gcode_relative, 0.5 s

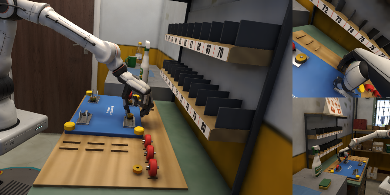R 668 160 61, 3 1 -100, 95 32 3, 43, tips 23 31 178, 34 95 178, 9 94 178, -14 57 94, -30 55 85. Base. Camera 888 -692 423, -20 93 -31, 96 24 12

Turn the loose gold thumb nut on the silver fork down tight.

G91 G1 X0.7 Y-41.4 Z-0.8 A0.0 B0.0 C0.0 S33.4
M100 (thumb) -0.7 1.2 -0.5
